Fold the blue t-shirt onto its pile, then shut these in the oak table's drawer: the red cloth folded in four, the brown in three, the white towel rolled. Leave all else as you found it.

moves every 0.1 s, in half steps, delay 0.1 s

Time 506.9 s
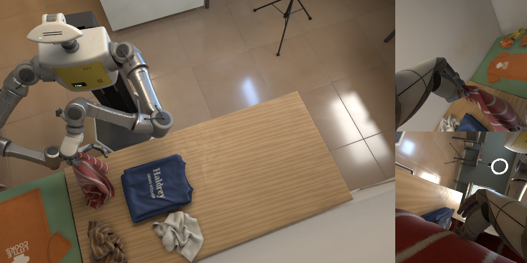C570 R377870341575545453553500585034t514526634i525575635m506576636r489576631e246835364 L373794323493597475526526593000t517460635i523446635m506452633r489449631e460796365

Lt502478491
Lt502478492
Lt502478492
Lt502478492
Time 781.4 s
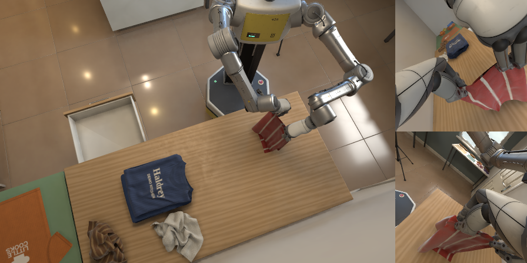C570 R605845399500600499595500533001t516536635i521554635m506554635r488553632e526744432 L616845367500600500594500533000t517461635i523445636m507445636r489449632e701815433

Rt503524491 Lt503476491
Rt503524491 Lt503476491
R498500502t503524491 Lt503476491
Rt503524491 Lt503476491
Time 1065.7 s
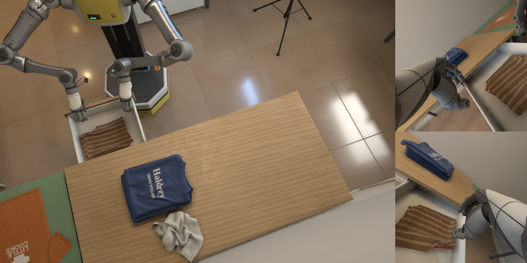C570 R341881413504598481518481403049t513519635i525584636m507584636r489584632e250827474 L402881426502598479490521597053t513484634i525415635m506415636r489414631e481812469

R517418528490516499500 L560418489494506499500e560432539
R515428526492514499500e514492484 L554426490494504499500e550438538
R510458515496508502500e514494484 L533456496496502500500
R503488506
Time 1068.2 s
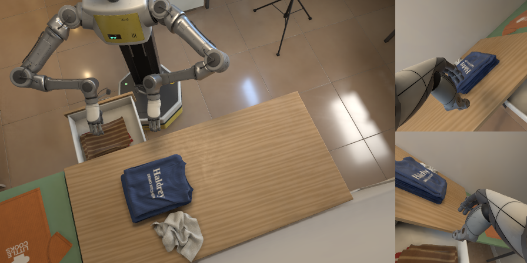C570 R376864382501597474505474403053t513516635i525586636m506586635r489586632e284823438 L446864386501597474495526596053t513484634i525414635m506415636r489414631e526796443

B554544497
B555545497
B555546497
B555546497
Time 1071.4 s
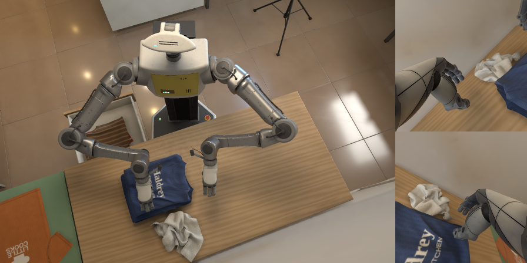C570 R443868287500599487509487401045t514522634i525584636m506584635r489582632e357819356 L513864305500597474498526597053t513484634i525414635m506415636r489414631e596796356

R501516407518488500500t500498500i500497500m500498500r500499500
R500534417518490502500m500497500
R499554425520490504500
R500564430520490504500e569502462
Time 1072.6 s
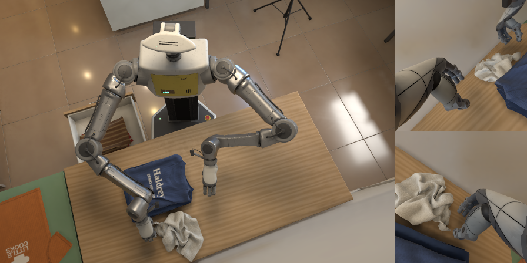C570 R443885258497599514524514404043t514521634i525580636m506581635r489582632e379816341 L513864305500597474498526597053t513484634i525414635m506415636r489414631e597796357

R498500500
hold
hold
hold
R500514504504498500500t501503500i500495500m500496500r500496500
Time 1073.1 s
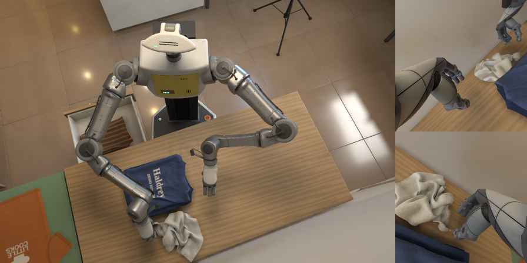C570 R443886257497599513524514404043t514521634i525580636m506581635r489582632e379816341 L513864305500597474498526597053t513484634i525414635m506415636r489414631e597796356

R500532504508496503500i500497500m500499500r500495500
R500538504508496503500t501510498i500494498m500497499
R500536504508498503500t500502500i500499500m500498500
R497534506508498503500t500503500i500497500m500498500r500499500
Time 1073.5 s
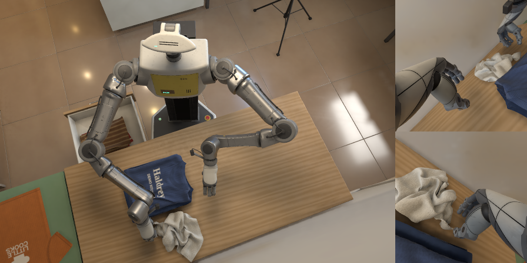C570 R443891258495598518526519405036t514525634i525576635m506578635r489577632e382818341 L513864305500597474498526597053t513484634i525414635m506415636r489414631e597796356

R499534506508498501500t500507499i499494500m500497500
R500530504504498500500t500499500i500499500m500499500
R500526504i500503500
R500524504t499495501
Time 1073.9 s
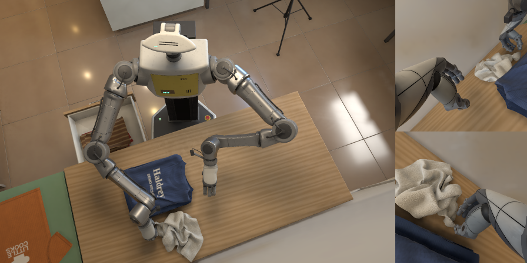C570 R443899259494597523527524407026t515531633i524571635m506575635r489576631e386822340 L513864305500597474498526597053t513484634i525414635m506415636r489414631e597796356

R498524504500500500500i500502500
R498524504
R499524506
R500514504
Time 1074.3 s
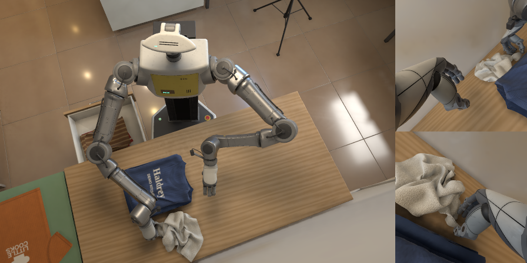C570 R442906259494597524527524407034t514526634i525576635m506576635r489576631e388826341 L513864305500597474498526597053t513484634i525414635m506415636r489414631e597796356

hold
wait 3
Ri501501500
R500496504
hold
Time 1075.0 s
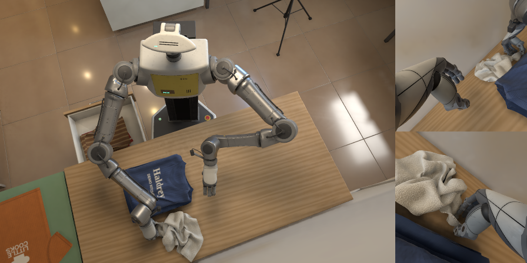C570 R442907259494597523527524407034t514526634i525575635m506576635r489576631e389826341 L513864305500597474498526597053t513484634i525414635m506415636r489414631e597796356

hold
R500498504
hold
Rt500502500i499499500m500499500r500498500
R500498504t501505500i499495500m500495500r500495500
R501496506t501505500r500495500
R503496506t501504500i500495500m500496500r500496500
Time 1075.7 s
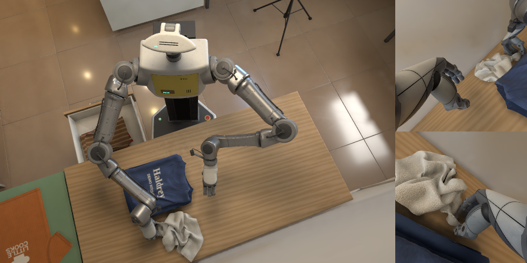C570 R442907260494597523527524407028t515529634i525573635m506573635r489573632e388826341 L513864305500597474498526597053t513484634i525414635m506415636r489414631e597796356

R503496506t500506498i500497499r500495500
Rt502517495i499491497m500496498r500495500
Rt502524492i499488496m500493497
Rt502521493i499489497
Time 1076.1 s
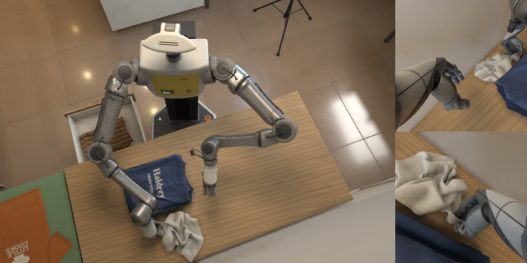C570 R443907260494597523527524407016t516536633i524568634m506570635r489568632e388826341 L513864305500597474498526597053t513484634i525414635m506415636r489414631e597796356

Rt501518492i499490497m500494498r500498500
Rt501517492i499489496m500494498r500498500
R500498504t501518492i499488496m500494499r500497500
Rt501518492i499487496m500494499
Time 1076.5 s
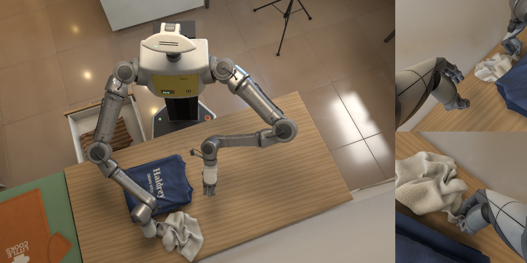C570 R443907260494597523527524407000t519548630i524563633m506564633r489565632e388826341 L513864305500597474498526597053t513484634i525414635m506415636r489414631e597796356

Rt501518491i498486495m500494498r500497500
Rt501519491i498485495m500493498r500497500
Rt501520491m499493498r500497500
R500498504t501520491m499493498
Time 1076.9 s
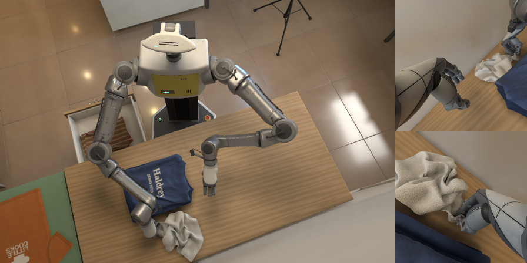C570 R443907260494597523527524407000t519548630i524562634m507563633r489562632e388826341 L513864305500597474498526597053t513484634i525414635m506415636r489414631e597796356

Rt502521490i498484494m499492497r500498500
Rt502521489r500498500
Rt502521489i497483493m500495498
Rt502521490i497482493m500496499r500498500
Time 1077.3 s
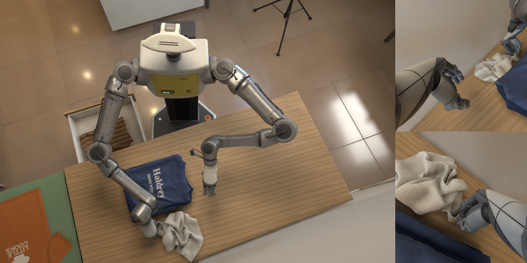C570 R443907260494597523527524407000t519550630i525563635m506557632r489559632e388826341 L513864305500597474498526597053t513484634i525414635m506415636r489414631e597796356

Rt502521490
Rt502521489
Rt502521489i497480492m500497499r500499500
Rt502522488m500497499r500499500
R500496502t502522488
R502484498498500500500t502522488r500499500e504486497
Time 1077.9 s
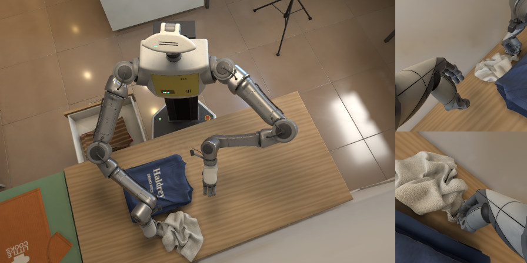C570 R443907260494597523527524407000t519551631i525562635m506553632r489557632e388826341 L513864305500597474498526597053t513484634i525414635m506415636r489414631e597796356

R506470497494500499500t502522488m500498499
R507462495494500499500t502522488
R507462495494500497500t502522488
R507464495494500497500t502522488
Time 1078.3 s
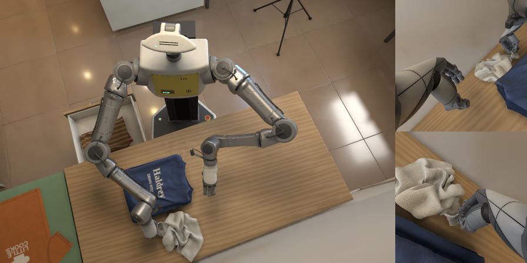C570 R444901259494598520527521406000t519551631i525562635m506553632r489556632e386823341 L513864305500597474498526597053t513484634i525414635m506415636r489414631e597796356

R509464495494500497500t502522488
R515456492492500497500t502522488
R521446490490500497500t502522488
R525442489488500497500t502522488
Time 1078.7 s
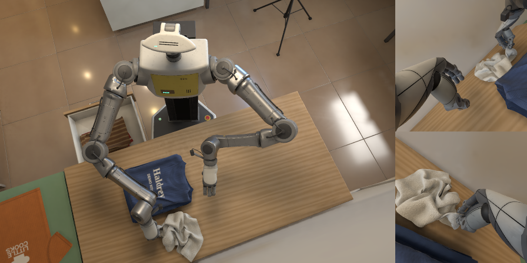C570 R447892257496599514527515405000t519551631i525562635m506553632r489556632e385820340 L513864305500597474498526597053t513484634i525414635m506415636r489414631e597796356

R525444489488500497500t502522488
R525446491490500497500t502522488
R525444489490500497500t502522488e511478491
R525444489488500497500t502522489e511478491
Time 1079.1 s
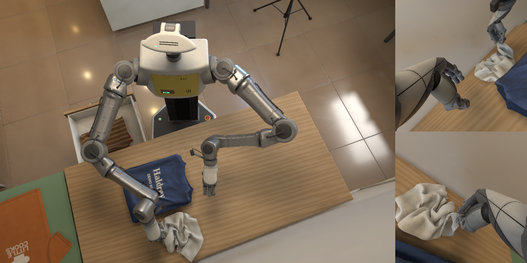C570 R453880253498600506528506404000t519551631i525562635m506553632r489556632e385816339 L513864305500597474498526597053t513484634i525414635m506415636r489414631e597796356

R523448491488500497500t502522489
R515466496t502522489r500499500
Rt502522488i496479492m500497499
Rt502522488
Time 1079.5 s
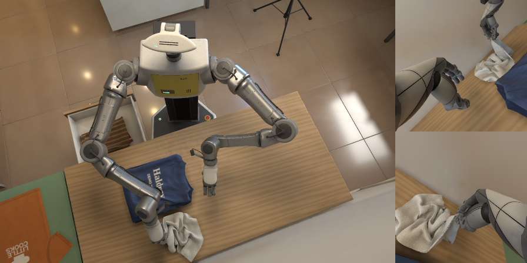C570 R457871251500600500528500404000t519551631i525563635m506553632r489555632e386812338 L513864305500597474498526597053t513484634i525414635m506415636r489414631e597796356

Rt502522488
Rt502522488i498478491r500499500
Rt502522488
Rt502522488
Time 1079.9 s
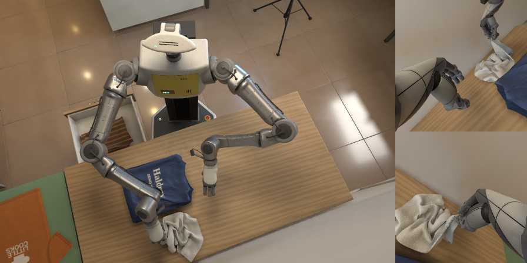C570 R457872251500600500528500404000t519552631i524563636m506552631r489554632e386812338 L513864305500597474498526597053t513484634i525414635m506415636r489414631e597796356

Rt502522488m500498499
Rt502522489
R502488502498500500500t502521489 L507496505500502502500t501495500i500503500m500503500r500503500
R512466503494498499500t502521489 L525490513498504504500t501496500i500501500m500501500r500505500
R522446505490498497500t502521488r500499500 L542486521495508505500t501490499i500504500m500502500r500504500
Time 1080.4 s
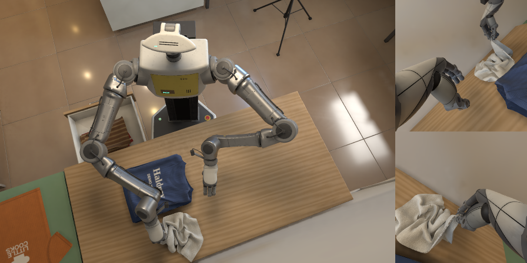C570 R457871251500600500528500404000t519553631i525563636m506551631r489554632e386812338 L514864305500597474499526597052t513483634i525415635m506415636r489415631e598796357

R526438505488498497500t502521488 L547486526495510507500t500499500i500502500m500502500r500501500
R524436503488498497500t502521488 L550486524495508507500t500497500i500502500r500501500
R522440503490496497500t502521488e505476495 L548486522497508508500t500503500i500502500m500502500e549480562
R520442502490496497500t502521488e507474493 L546486520497508508500
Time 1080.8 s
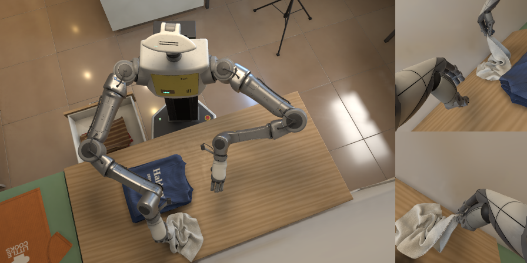C570 R463859251502600492529491405000t519553631i525563636m506551631r489553632e385809338 L523861310493595471503530595043t514478634i525418635m506418635r489418632e610794370

R522438503491498495500t502521488 L546486522495508507500i500501500m500501500
R522440505491498495500t502521488 L546486524495508507500
R524438505488496497500t502521488 L546484522497510508500
R524440505488498497500t502521488 L544484521497508506500t500498500i500503500m500503500r500503500
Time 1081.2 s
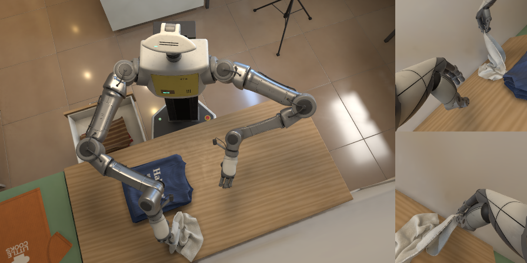C570 R468846251505599485531484406000t519553631i525562636m506551631r489553632e386803337 L533858314486594468507533594044t514479634i525419635m506419635r489419632e620790386

R525444507489500495500t502521488 L540488521497506506500t500496500i500502500m500501500
R525446511487500494500t502521488 L534488522497506508500t500499500i500501500m500501500r500501500
R525448513486500496500t502521488e508486497 L532486520497506508500i500501500m500501500r500501500
R527448513486498496500t502521488e511482495 L532488520497506506500t500493499i500505499m500503499
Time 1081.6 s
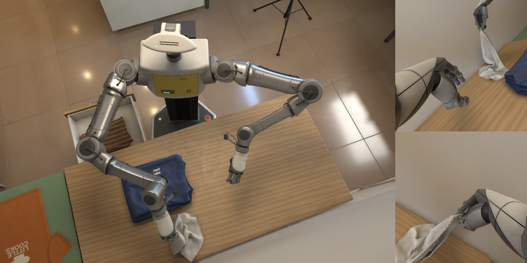C570 R474833251509597475531474409000t519553631i525562636m506551631r489553632e387801336 L542855318480592467511535593039t514477634i525421635m506421635r489422631e626786401

R527446513487498494500t502521488 L532488522497506506500t500500501i500501500m500501500
R527446513489500495500t502521488 L532488522497506508500t500500501r500499500
R527446511489500495500t502521488 L532486520495508507500t500502500r500499500
R525448511487500494500t502521488 L532488520497508506500
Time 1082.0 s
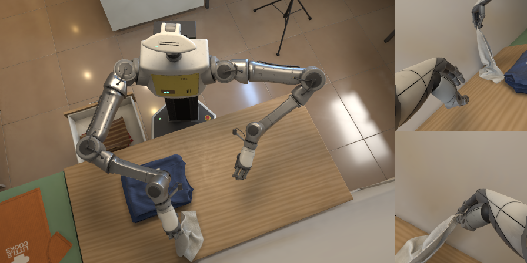C570 R481822253512593466531464412000t519553631i525562636m506551631r489553632e389797335 L549853322474590466513538591037t514476635i525423635m506422635r489422631e628781413

R525448513487500494500t502521488 L532488520497506506500
R525446513486500496500t502521488 L532486520497506508500r500501500
R525448513486500496500t502521488 L530486522497506508500
R523456511489500495500t502521488 L528490519500504504500
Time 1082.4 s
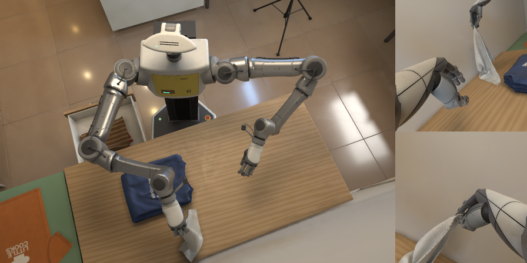C570 R487810255515589457529455416000t519553631i525562636m506551631r489553632e392795335 L557850327468588465516542589037t514476634i525423635m506422635r489421632e628776424

R511474507t502521488e508488497 L517496510
Rt502521488e504492498 Le502508500
Rt502521488
Rt502521488
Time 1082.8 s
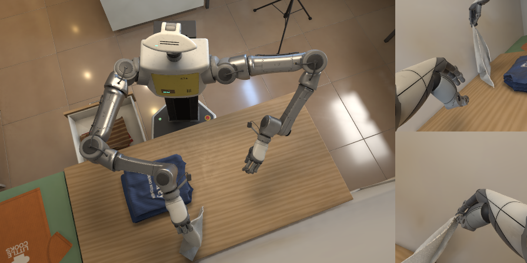C570 R490804256516587453528450418000t519553631i525562636m506551631r489553632e394793334 L561849329466587465517542589037t514476634i525423635m506422635r489422631e628773428

Rt502521488
Rt502521488 Le504514502
Rt502521488 L498496504500502500500
Rt502521488
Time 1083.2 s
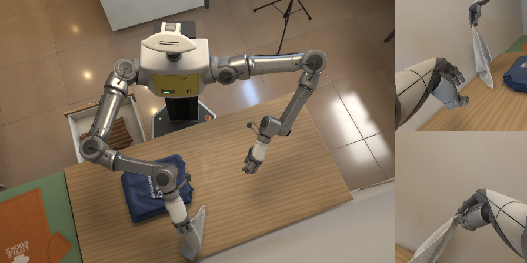C570 R490804256517587453528450418000t519553631i525562636m506551631r489553632e394793334 L561850329466587466517542589037t514476634i525423635m506422635r489422631e628774428

Rt502521488
Rt502521488 Le502516498
Rt502521488 L498498502
Rt502521488
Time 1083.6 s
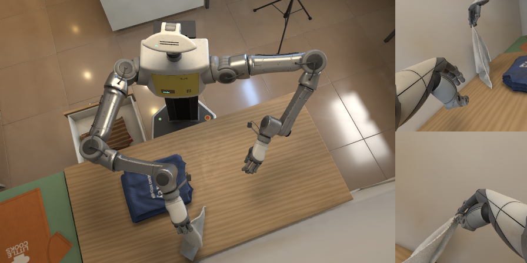C570 R490804256517587453528450418000t519553631i525562636m506551631r489553632e394793334 L561849329465587466518542589037t514476634i525423635m506422635r489422631e628775429

Rt502521488 Le504518502
Rt502521488
Rt502521488
Rt502521488 Le503520504
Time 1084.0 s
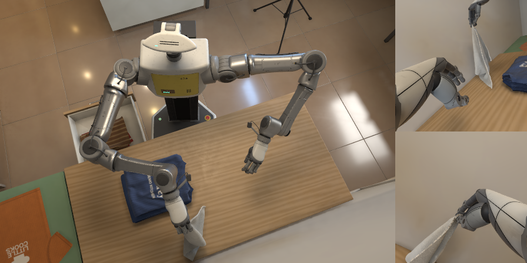C570 R490804256517587453528450418000t519553631i525562636m506551631r489553632e394793334 L561849329465587466518542589037t514476634i525423635m506422635r489422631e629776429

Rt502521488
Rt502521488 Le503520504
Rt502521488
Rt502521488 Le503520504
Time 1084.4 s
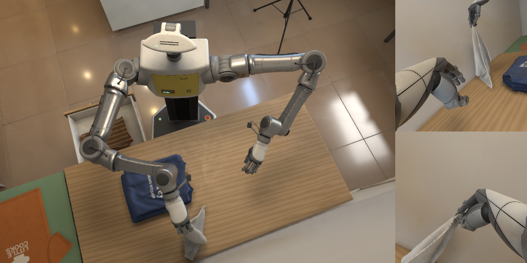C570 R490804256517587453528450418000t519553631i525562636m506551631r489553632e394793334 L560849329465587466518542589037t514476634i525423635m506422635r489422631e629779430

Rt502521488
Rt502521488 Le505520509
Rt502521488
Rt502521488
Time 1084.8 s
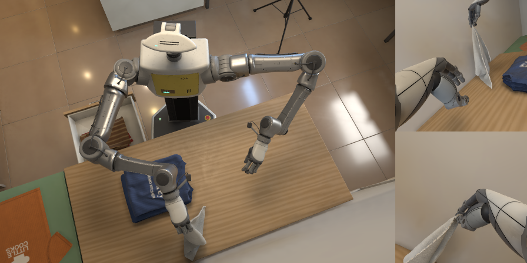C570 R490804256517587453528450418000t519553631i525562636m506551631r489553632e394793334 L560849329465587466518542589037t514476634i525423635m506422635r489422631e630781432

Rt502521488 Li500501500m500501500r500501500e503522506
R509488507496498500500t502521488 L499496506498504504500t500499500r500502500
R528472515492496497500t502521488 L510494513497506506500t500494499i500504499m500502499
R540464523490496497500t502521488 L524494517497506506500t500499500i500501500m500502500
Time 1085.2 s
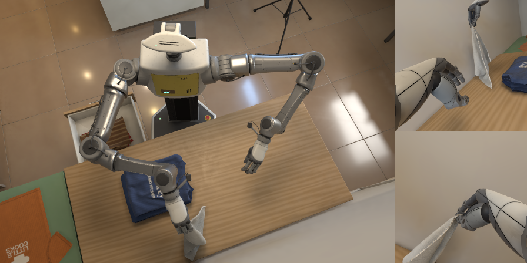C570 R491804256517586452529449419000t519553631i525562636m506551631r489553632e394793334 L560849329464587466518543589036t514476634i525423635m506423635r489423631e631786434

R539464525490494497500t502521488 L526494517499508506500t500497500i500502500
R538466521492494497500t502521488 L522492515499508508500t499503501i500499501m500499501
R536466518493494495500t502521488 L518492514497508508500t500501500m501500500
R536466520491494495500t502521488e525488497 L518492514497510506500t500501500i500499500m501500500
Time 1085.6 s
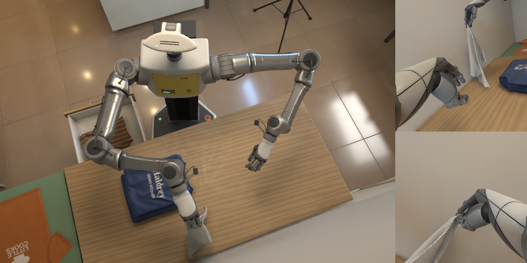C570 R501796260521583448531444423000t519554631i525562636m506551631r489553632e399792333 L566848332458584467521545587032t515473634i525425635m506424635r489424631e631800445

R536466520490494497500t502521488 L516492514497510506500m500501500
R526474515494496497500t502521488 L513494512
R511486509t502521488 L503496506500502502500
Rt502521488
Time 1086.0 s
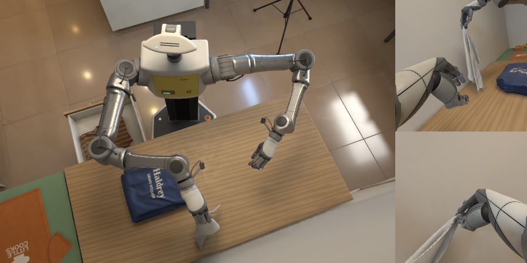C570 R509790264525579444532439428000t519554631i525562636m506551631r489553632e404789332 L569847334453582468524547585033t515474634i525424635m507424636r489424631e630810451

Rt502521488
Rt502521488 L498498502
Rt502521488
Rt502521488
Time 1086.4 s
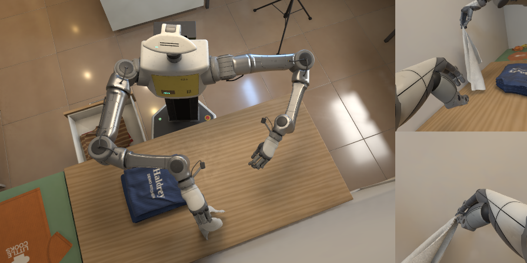C570 R509789264525579444532439428000t519554631i525562636m506551631r489553632e404789332 L569847334452582468524547585033t515474634i525424635m507425636r489424631e630811451

R496496503t502521488
Rt502521488
Rt502521488
R498498504t502521488
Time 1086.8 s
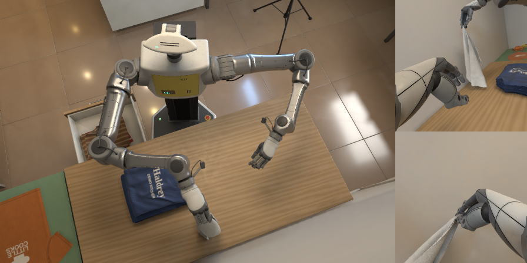C570 R509789264525579444532439428000t519554631i525562636m506551631r489553632e404789332 L569847334452582468524547585033t515474634i525424635m507425636r489424631e630811451

Rt502521488
Rt502521488
Rt502521488
Rt502521488
